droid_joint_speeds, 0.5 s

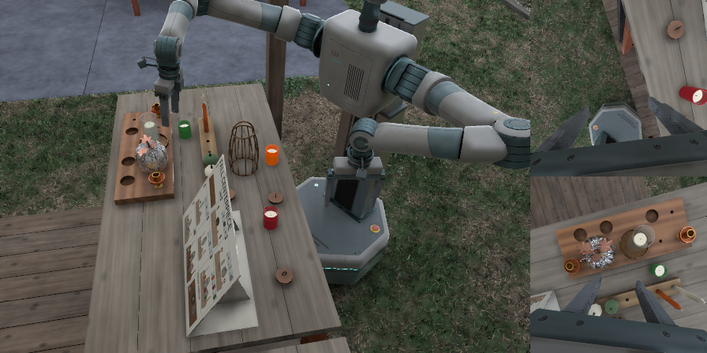R joints 113 46 -110 94 -81 85 -79, 673 -304 217, 7 -10 -99, -83 -56 0, 74. L joints 122 60 -122 132 -82 79 -65, 468 342 149, 0 1 -100, 74 -67 -1, 128. Torso joints 684. Base. Camera 1231 776 1065, -49 -52 -70, -74 68 2

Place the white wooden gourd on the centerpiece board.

[-0.13, -0.28, 0.02, 0.12, 0.09, -0.18, 0.95, 0.43, 0.00, 0.00, 0.00, 0.00, 0.00, 0.00, 0.00, 0.00, 0.000, 0.000, 0.000, 0.000]
